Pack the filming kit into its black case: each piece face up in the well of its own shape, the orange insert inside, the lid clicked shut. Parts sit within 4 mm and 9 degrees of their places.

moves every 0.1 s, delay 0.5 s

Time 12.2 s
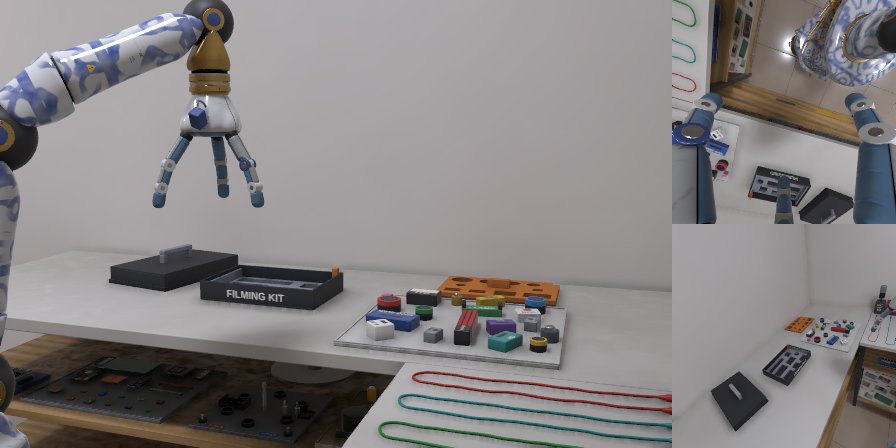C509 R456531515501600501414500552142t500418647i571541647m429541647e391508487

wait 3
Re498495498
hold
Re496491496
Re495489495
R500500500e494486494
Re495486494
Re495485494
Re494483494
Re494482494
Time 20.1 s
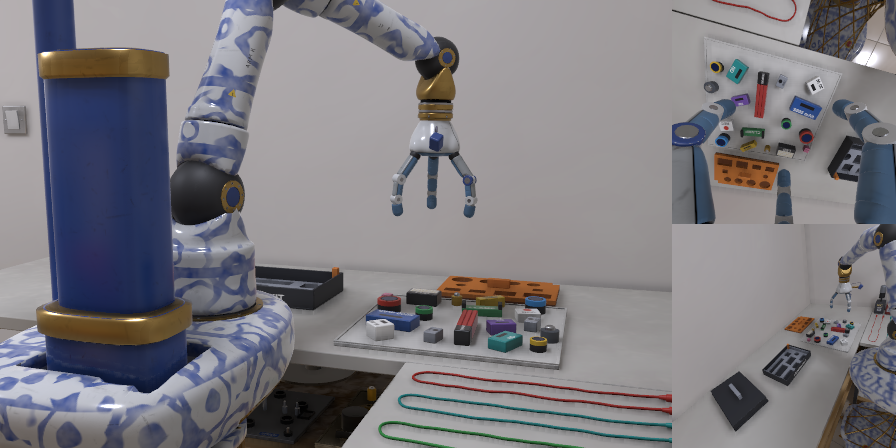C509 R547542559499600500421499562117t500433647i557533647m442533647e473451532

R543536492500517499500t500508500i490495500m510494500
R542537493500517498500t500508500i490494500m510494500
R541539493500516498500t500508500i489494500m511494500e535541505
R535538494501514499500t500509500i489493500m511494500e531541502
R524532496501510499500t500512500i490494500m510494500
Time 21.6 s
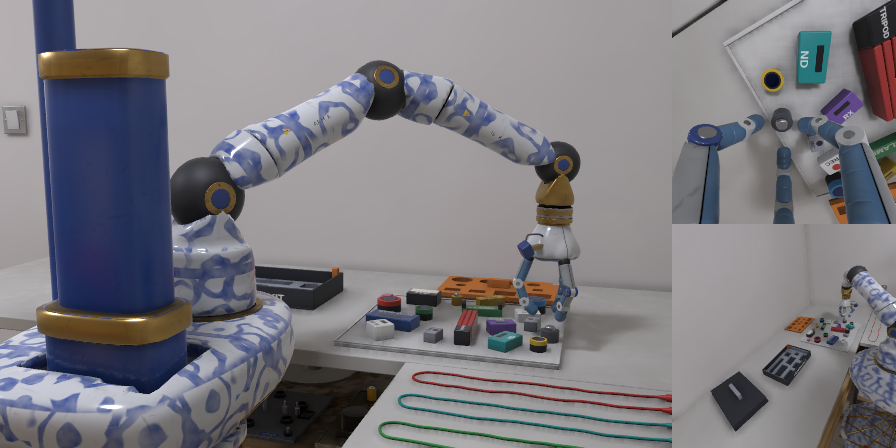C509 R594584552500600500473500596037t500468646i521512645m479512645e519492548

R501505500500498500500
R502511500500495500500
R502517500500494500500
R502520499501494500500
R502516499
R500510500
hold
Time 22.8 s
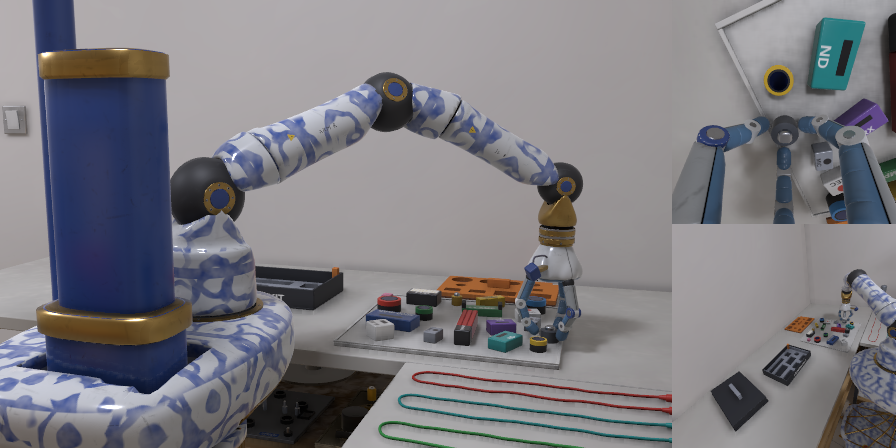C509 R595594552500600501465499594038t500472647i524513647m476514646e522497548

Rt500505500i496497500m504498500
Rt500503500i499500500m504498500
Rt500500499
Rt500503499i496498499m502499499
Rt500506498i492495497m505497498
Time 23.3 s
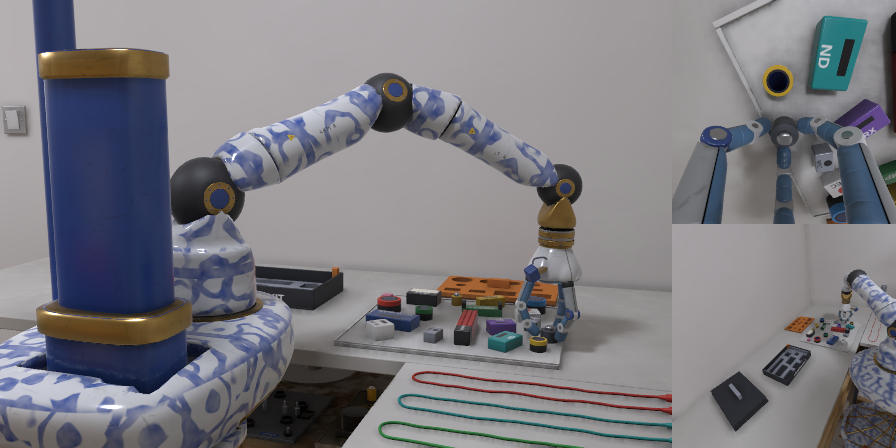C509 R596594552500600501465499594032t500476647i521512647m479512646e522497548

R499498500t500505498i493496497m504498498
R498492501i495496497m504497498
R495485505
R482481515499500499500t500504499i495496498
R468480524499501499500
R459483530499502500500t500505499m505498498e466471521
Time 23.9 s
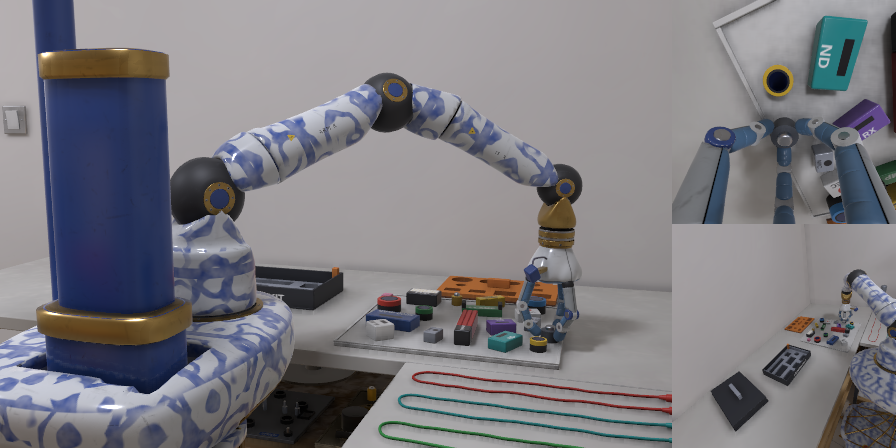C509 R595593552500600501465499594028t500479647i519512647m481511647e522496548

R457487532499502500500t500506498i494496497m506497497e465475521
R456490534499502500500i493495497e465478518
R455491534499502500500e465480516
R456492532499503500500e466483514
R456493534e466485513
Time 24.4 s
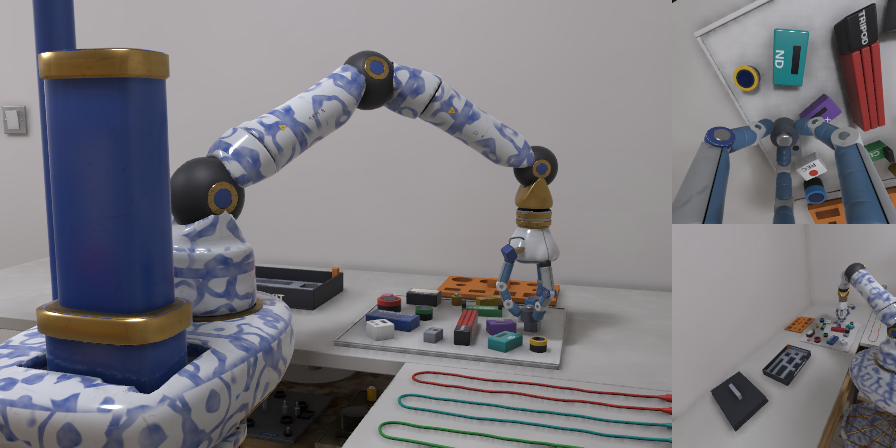C509 R583585561502600500466500594028t500478647i519511647m481511646e511485554

R456494534499502500500e467488511
R456495533499502500500e467490510
R456496533500502500500e468492509
R456496534500502500500
R456497533499502500500
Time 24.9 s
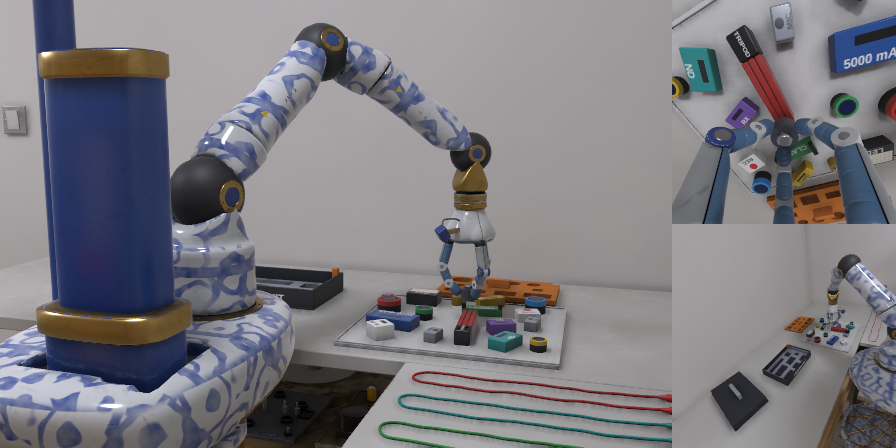C509 R559580579503600499471501596027t500479647i519511647m481511646e491474562

R456497533499503500500
R456498533500503499500
R456499533500502499500
R456500533500502500500e471504510
R456501533500502500500
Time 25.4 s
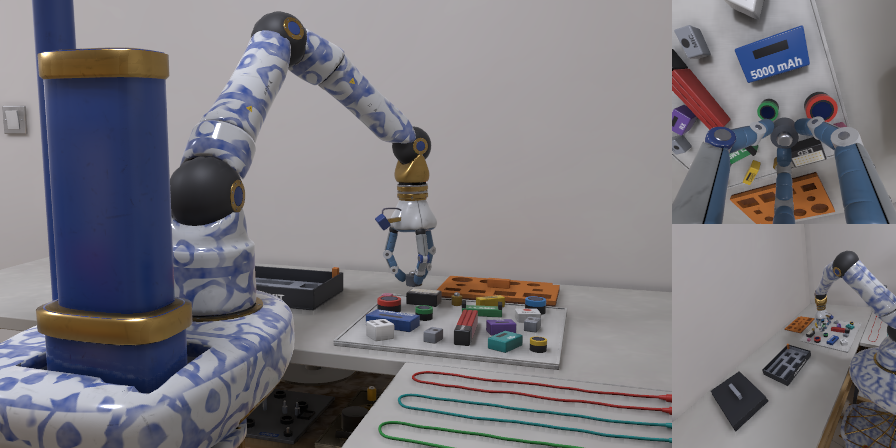C509 R538578595504600499474502597027t500479647i519511647m481511646e477470565

R456502534500502499500
R457504533500502499500
R458507532500502500500
R460510530500502500500
R471512521
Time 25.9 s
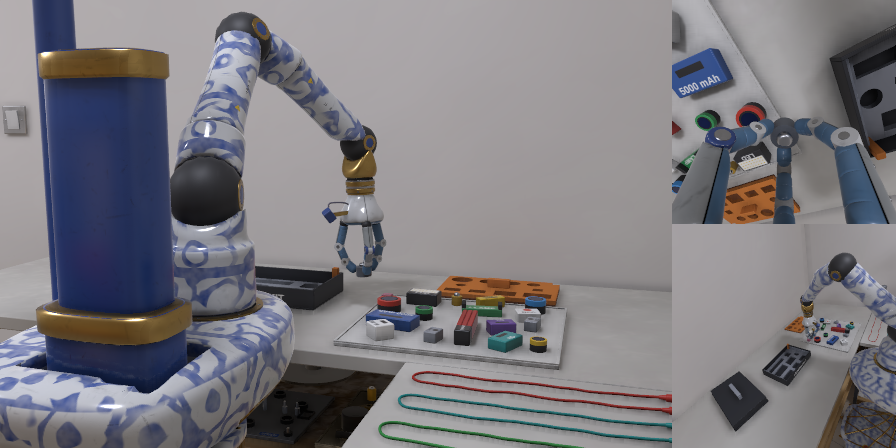C509 R511578615506600498479503598027t500479647i519511647m481511646e458470570

R484512512500501500500
R494507505
hold
hold
hold
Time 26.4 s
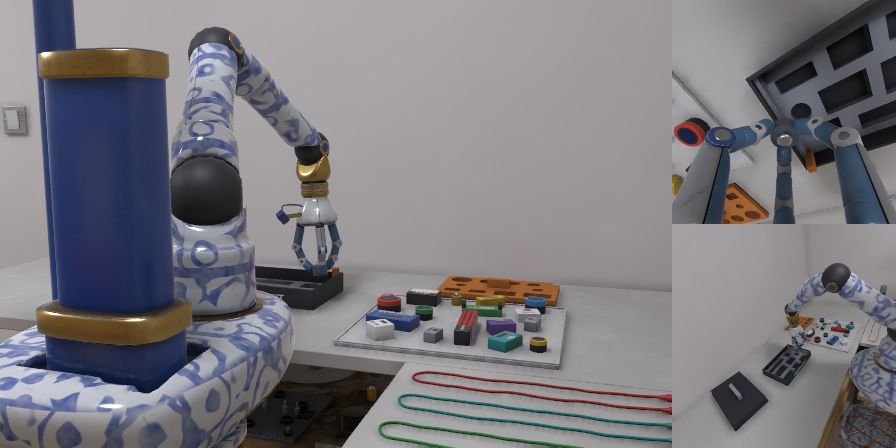C509 R490582630507600497483504598027t500479647i519511647m481511646e446476575

hold
hold
hold
R501504502500501501500
R502510503499501502500
R502513503
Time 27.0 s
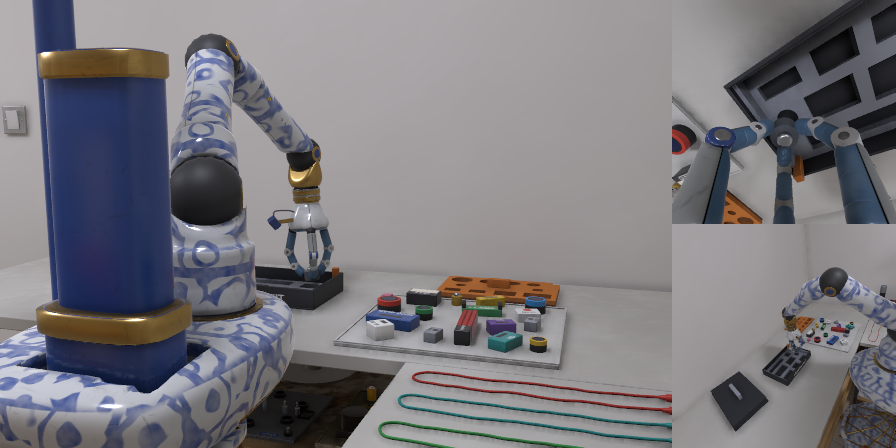C509 R488584632507600498483504599027t500479647i519511647m481511646e446477576

R501514502499501501500e499512508
R500511501t500506497m505496498e498509506
R500507500
R500504500
R499504500
hold
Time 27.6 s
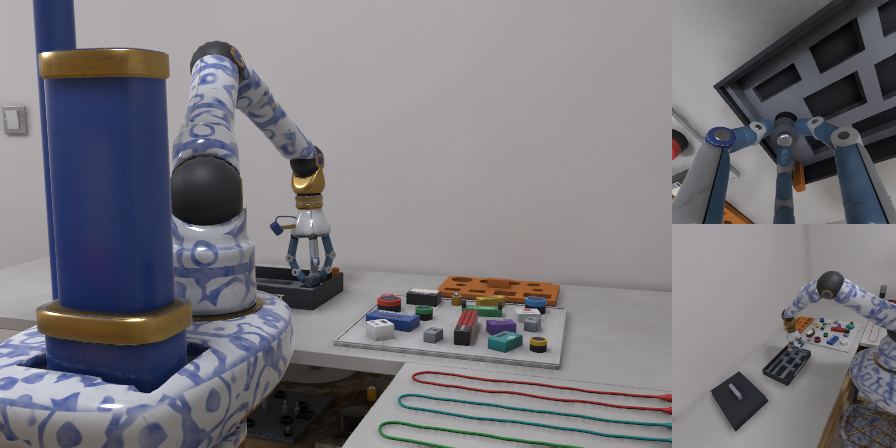C509 R489589633505600496485505599027t500479647i519511647m481511646e447482580

hold
hold
hold
hold
Rt500503499i496498499m503498499
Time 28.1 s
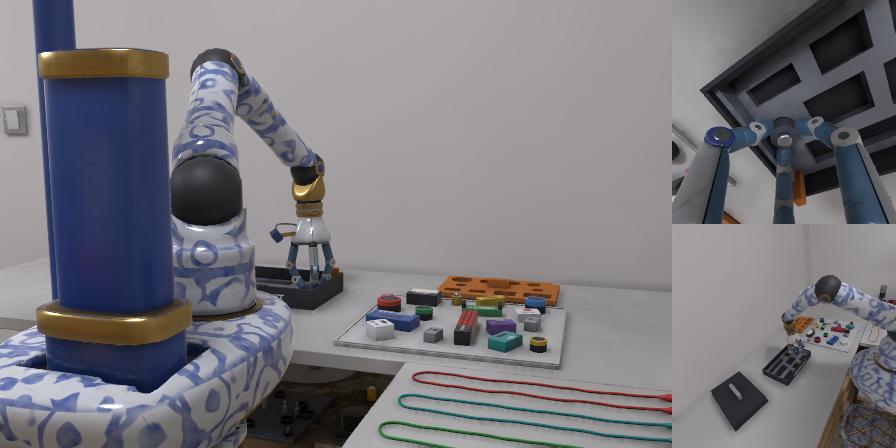C509 R489592633504600496485505599027t500479646i519511647m481511646e447483581

Rt500499500i499500500m501500500
Ri501500500m499500500
Rt500498500i502501500m498501500
Rt500498500
Rt500498500i502501500m498501500
Rt500498500m498501500
Rt500498500
Rm499501500
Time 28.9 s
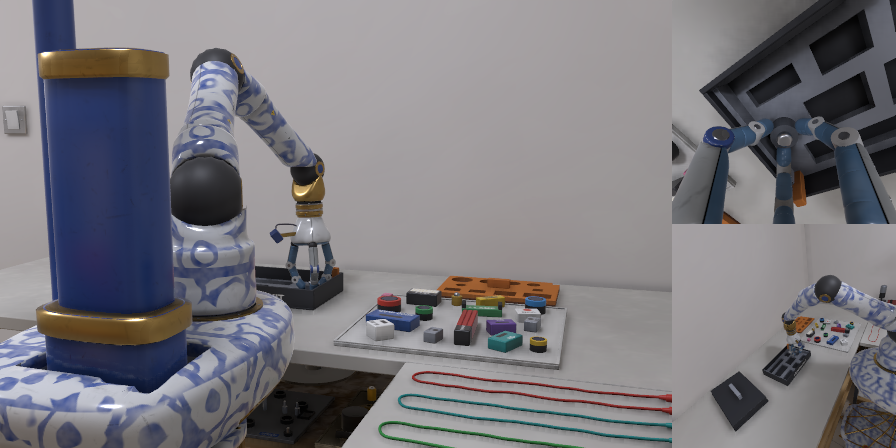C509 R489592633505600496485505599030t500477647i520512647m480511646e447483581

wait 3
R501492500
R502483498
R511475490
R521471480501499501500t500498500i503501499m498501500
R531476471501499502500t500493500i506503499m494503500
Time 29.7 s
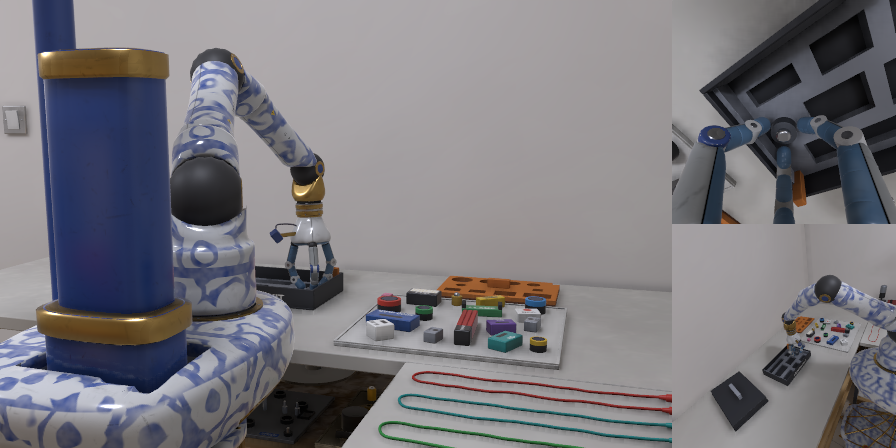C509 R489592633505600496485505599036t500474647i522513647m477513646e447483581

R536483466500499502500t500494500i506503500
R538489465500498502500
R539491464501498502500e521489488
R540494463501499502500
R539497464500499502500
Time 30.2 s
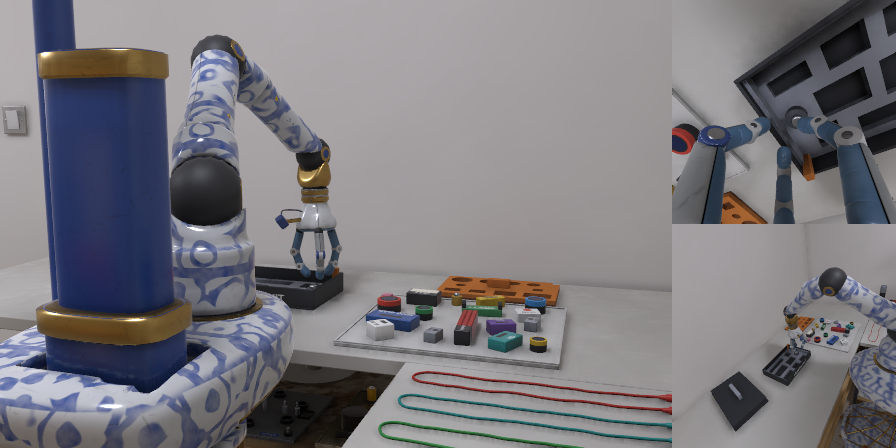C509 R495581627504600497484503599038t500473647i523513647m477514646e452474574

R539498465500499502500
R539499464501499502500
R539501463501499502500
R540502463501499502500
R540503464501499502500
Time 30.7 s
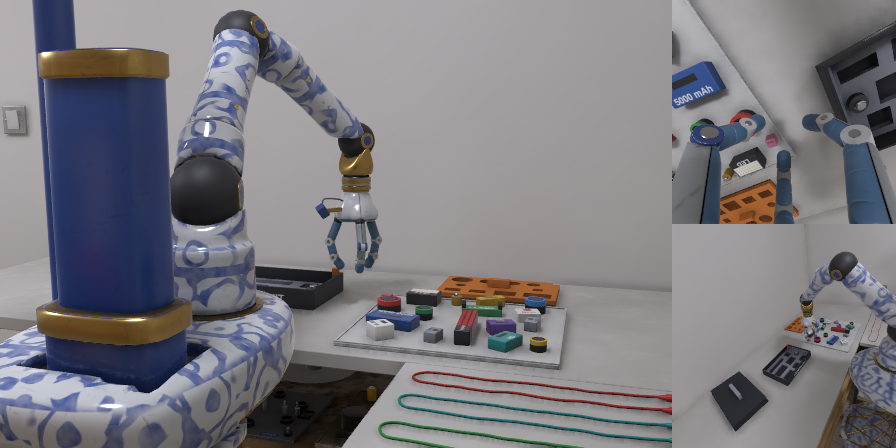C509 R516576608500600499481501598049t500467647i528516647m472516647e465468567

R539505464501499502500e528508493
R538507465501499501500e529510494
R538508465501499501500e531511492
R538512465501499501500e533514491
R534516469501499501500e531517491
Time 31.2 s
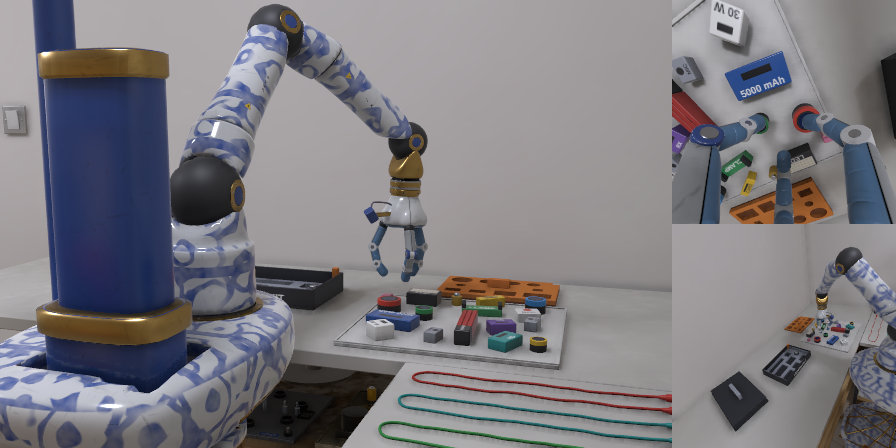C509 R536576590496600500479499598049t500467647i528516647m472516647e477467562

R523516478501499501500e524515494
R512513488
R504508496
hold
hold
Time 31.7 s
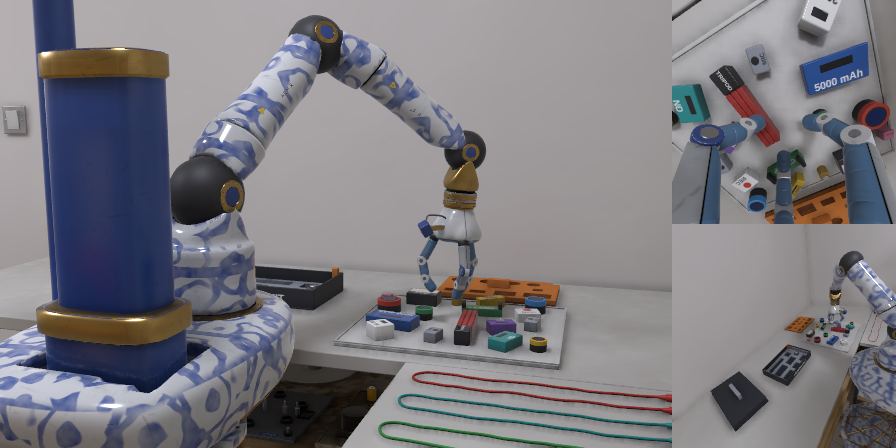C509 R559582569492600502477496597049t500467647i528516647m471516647e498475557

R500499500
hold
hold
hold
R501508500500500499500
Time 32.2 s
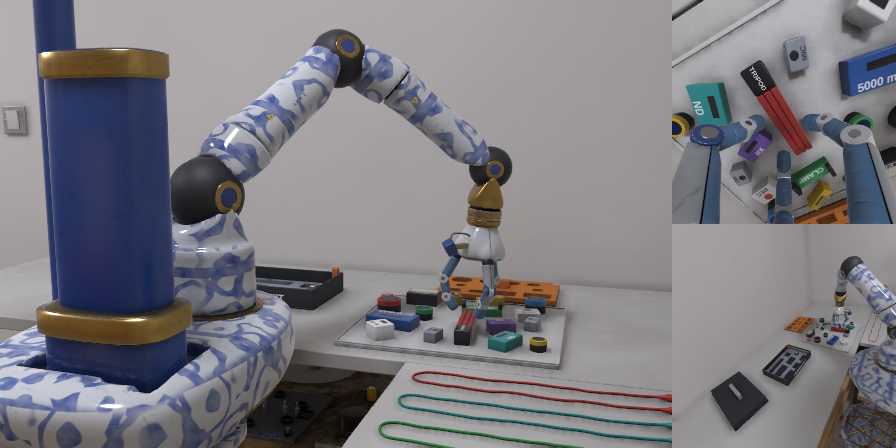C509 R564586565491600502476496597049t500467647i528516647m471516647e502478557

R502516500499501498500
R501517500499501498500
R500513500
R500507500
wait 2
Rt500503500i497499500m502499500
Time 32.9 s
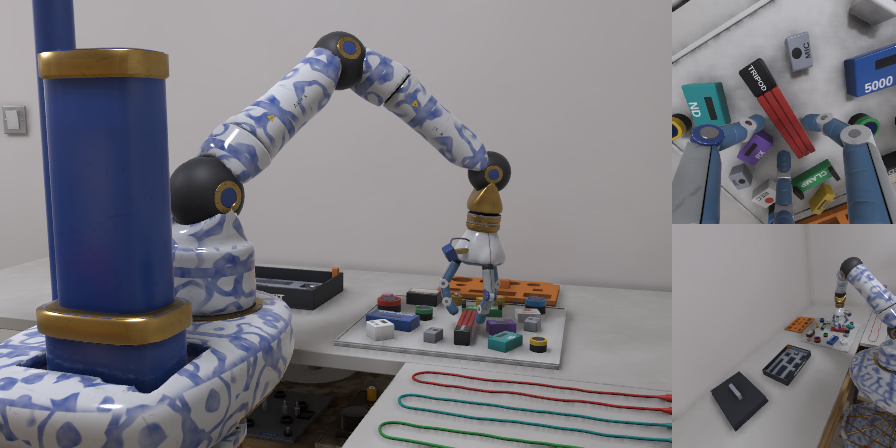C509 R564591565493600501477497597049t500467647i528516647m471516646e503480558

Rt500505500i495498500m504498500
Rt500505500m504498500
Rt500505500i495497500m504498500
Rt500501500i499499500m502499500
Rt500503499i495497498m504498499
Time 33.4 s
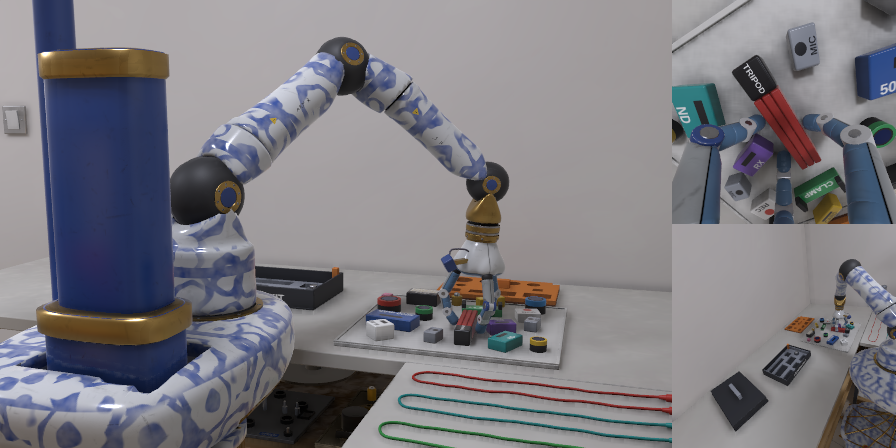C509 R564593565494600502477497597048t500468647i528516647m472516646e504481558

Rt500506498i491495496m508496497
Rt500507497i490494495m509495496
R499498500t500508498i489493496m509496497
R499492500t500507498m507498498
R498484502500501500500m507500498
R489476511501505499500t500505498m506501499
R477473520501510499500t500504498i490493496
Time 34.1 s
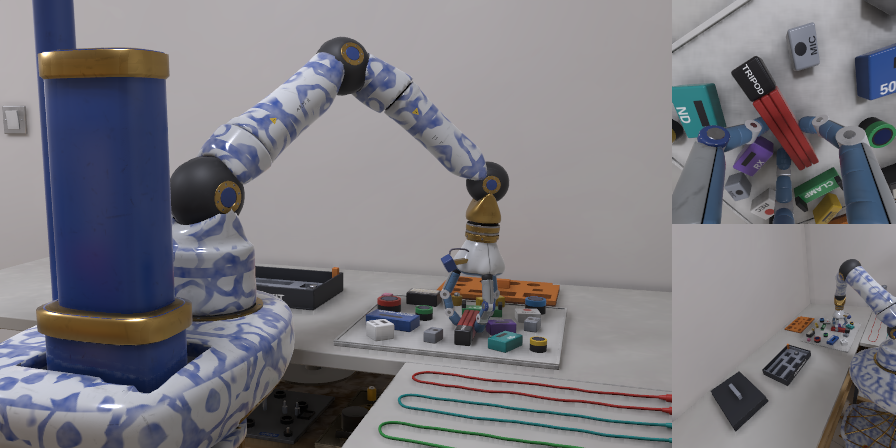C509 R564593565494600502477497597036t500474646i523514646m477512646e504481558

R468477528501515499500i491493496m505502499e466480508
R464484532501517499500t500503499e464484510
R461489535502518500500e465487509
R460492535502518500500
R461494535502518500500
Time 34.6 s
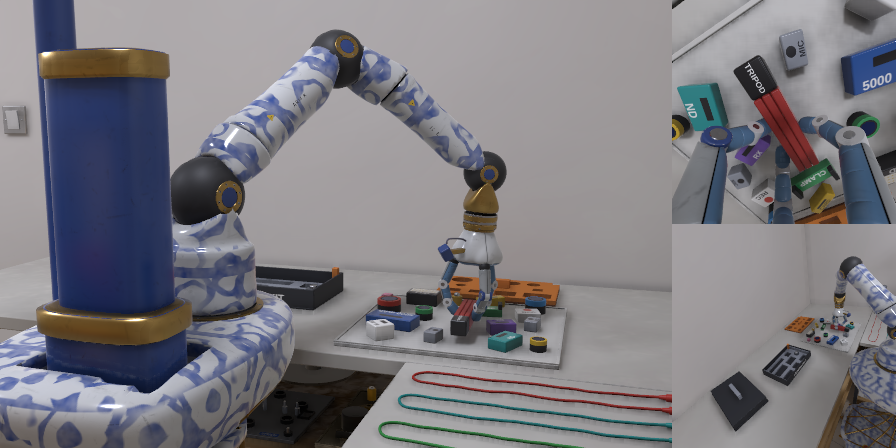C509 R561586568495600503482496598033t500477646i524514647m479510645e496474558

R461495535502518500500
R461496534503518500500
R461497534503518500500m505503499
R461498535503518501500e469499508
R461499535503518501500i490495496m505498498
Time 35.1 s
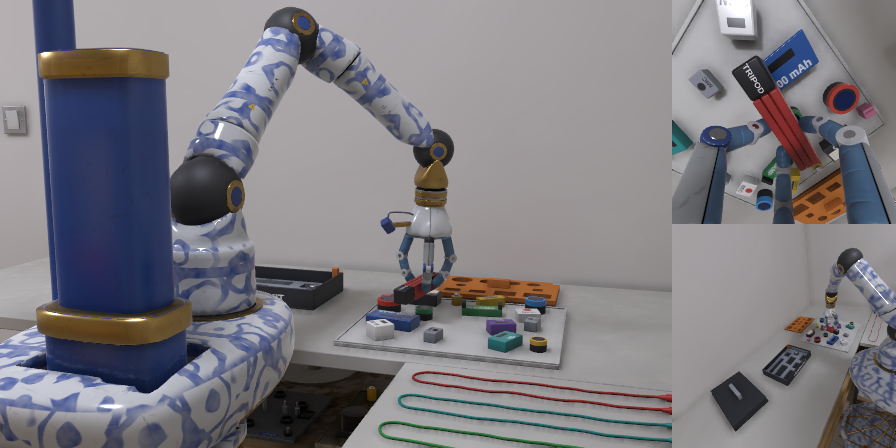C509 R540578586499600508515492599033t500476646i524513647m480511645e477467562

R461500535503518501500
R461501535504518501500
R461502535504518501500
R460502535504519501500
R461502535504518501500e468511508
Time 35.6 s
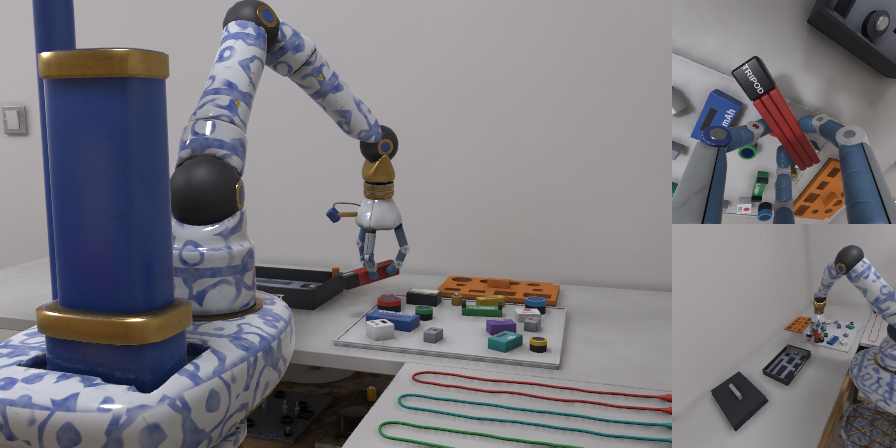C509 R521577603502599513544487589033t500476646i524513647m480512645e463465564

R461503535504518502500e468514509
R461505535504518502500e470515508
R461506535505518502500t500504498i491494496m506500498e470517508
R462507534505517502500
R462509534505517502500
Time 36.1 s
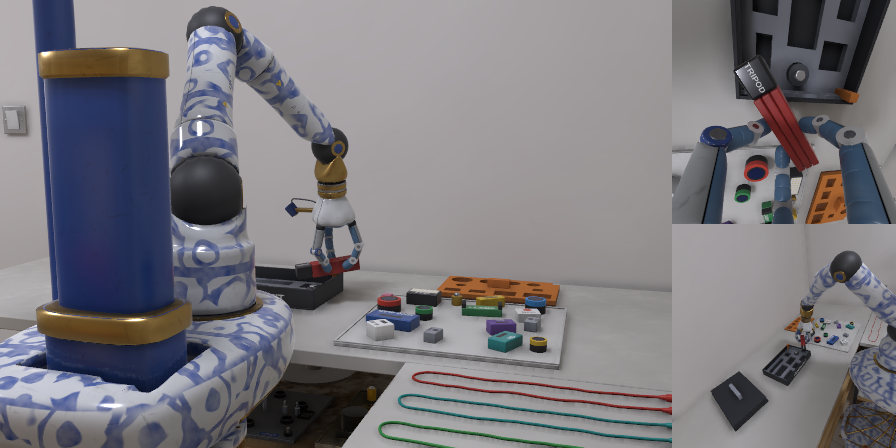C509 R497578624506598519574483565033t500476646i524514646m479510645e443469568

R463512533505517502500t500505498i490493496m507500498
R467514530505516502500
R477514521504511502500
R487512511503506502500
R496507504
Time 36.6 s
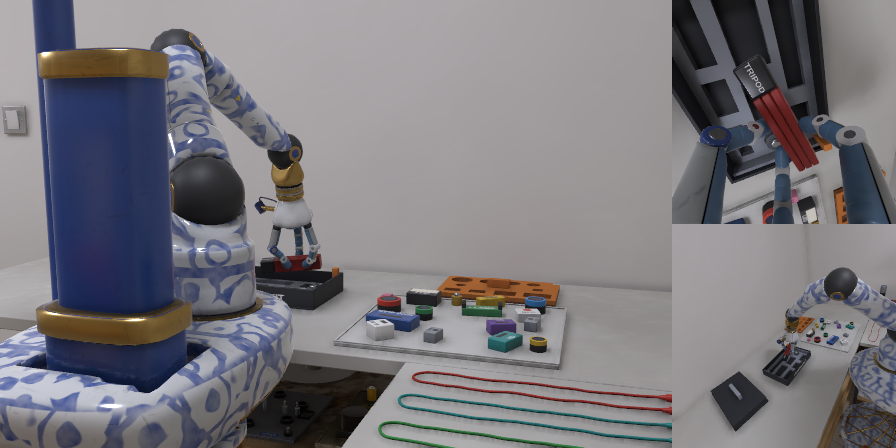C509 R476581643509597524592482536033t500476645i524514646m480510645e427479573

hold
hold
R500499500
hold
hold
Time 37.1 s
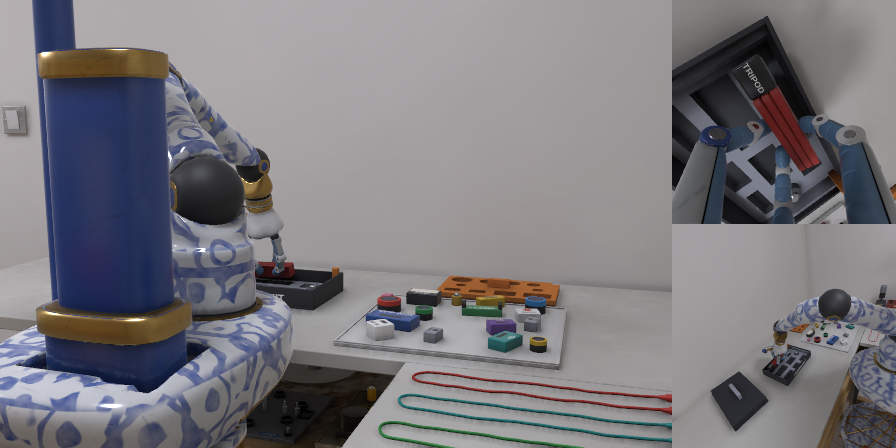C509 R463588655511595528598484515033t500476645i524513646m480510645e420488576

hold
R501503500500499502500
R501505502501498504500
R501505502501498504500m507501498
R500504500
R499503499
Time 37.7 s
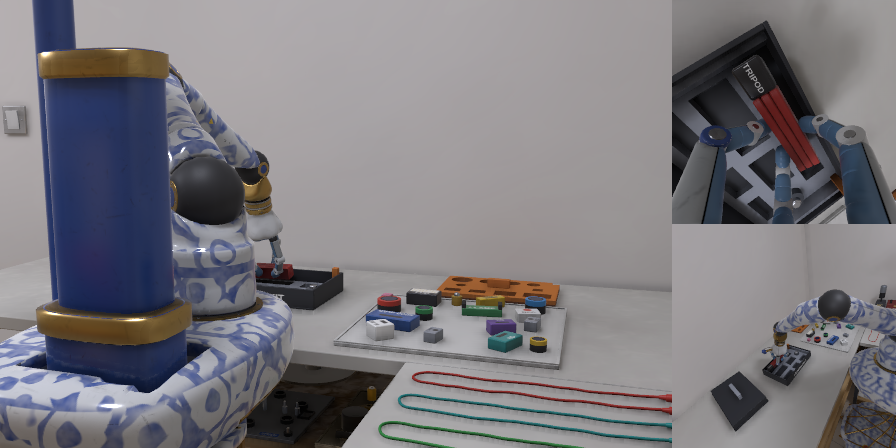C509 R463588655511595528598484515033t500476645i524513646m480510645e420488576

R499502498
hold
hold
hold
hold
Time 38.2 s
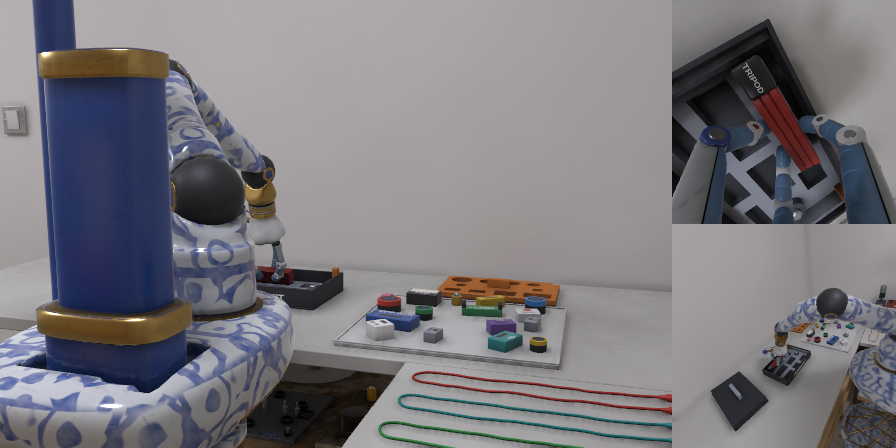C509 R463590656506595529598488517033t500477645i524513646m480510645e424488578

hold
Rt500502499i494496498m503500499
Rt500499500i499500500m501500500
R500500499i501500500m499501500
Rt500498500i501501500m498501500
Rt500498500i501501499m498502500
Rt500497500i502501499m497502500
Rt500496500i503501499m497503500
Rt500496501i501501500m496503501
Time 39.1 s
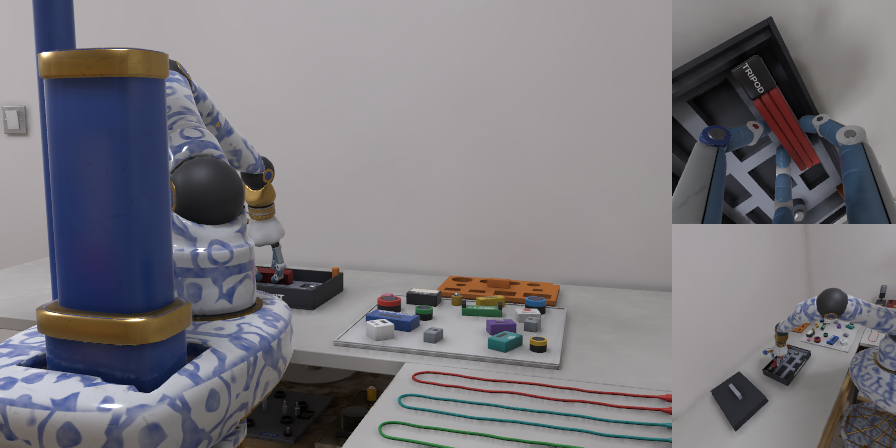C509 R462591655506595529598488517034t500476645i526514647m480510645e424488578

Rt500496501m496503501
hold
hold
Rm499501501
hold
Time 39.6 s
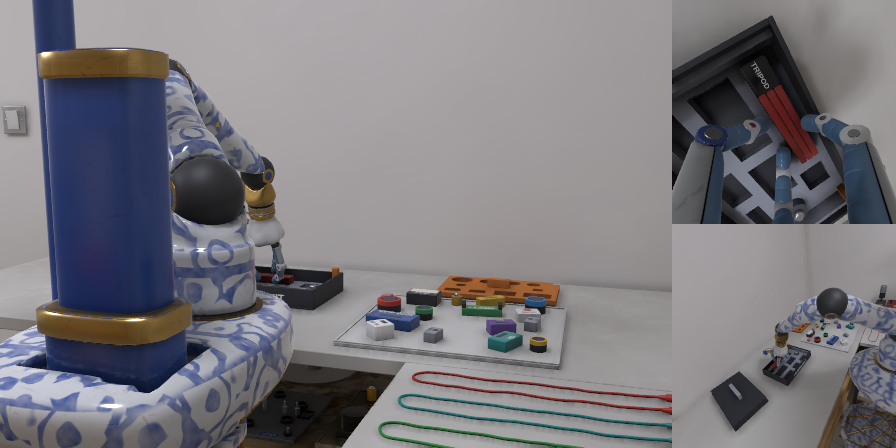C509 R462591655506595529598488517042t500472646i528515646m476513645e424488578

hold
R502492500500501500500
R506485498499502500500t500502500i498499500m502499500
R520482491499506502500t500501500e505492497
R536482485498512504500t500505499i494497498m507496498
R545486481497515505500t500503500i497499500m502499500
R548490480497516505500t500503499i497498499m504498499
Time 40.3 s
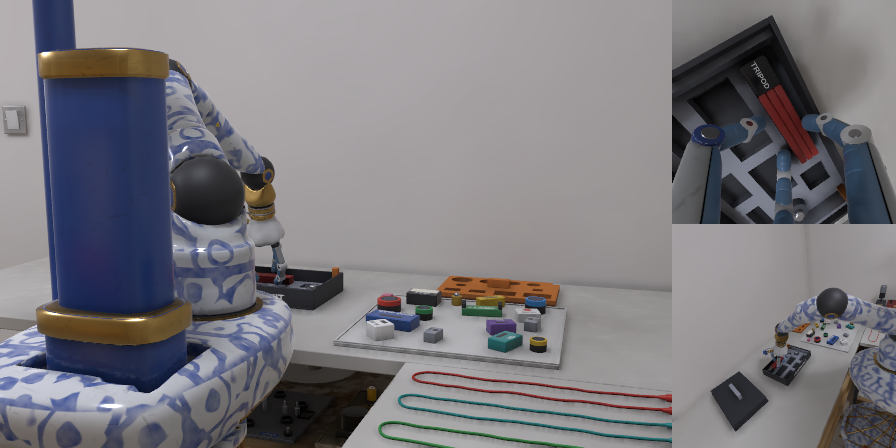C509 R463590655506595529598488516047t500469646i528516646m473516647e424487577

R549492479497516505500t500500501i501500501m499500501
R549493479497517505500t500501500i499499500m502499500e524500506
R550495479497517504500t500505499i494497499m506496498e524503507
R550496479497517504500t500500501i500500501m499501500e526505508
R549497479497517504500t500499501i501501501
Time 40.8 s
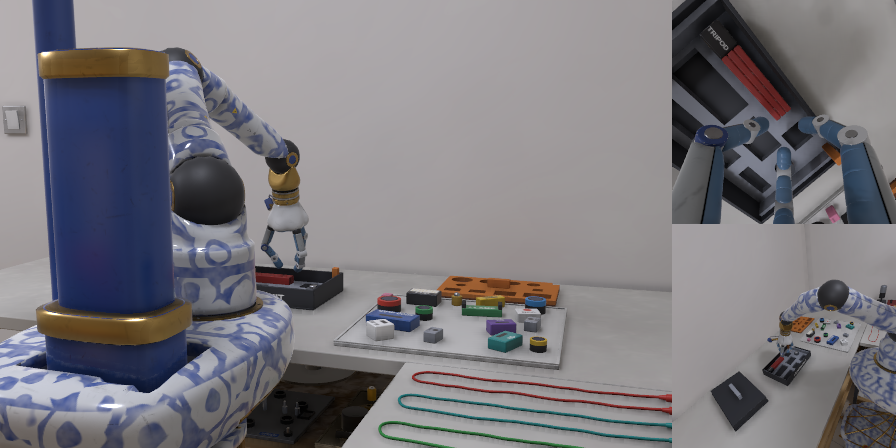C509 R479582648506597525600495499038t500473646i524514646m477513646e429483577

R549498480497517503500t500497501
R549499479497517503500m498501501
R550498479497517503500
R550499479497517503500e533514506
R549500479497516503500e534517505
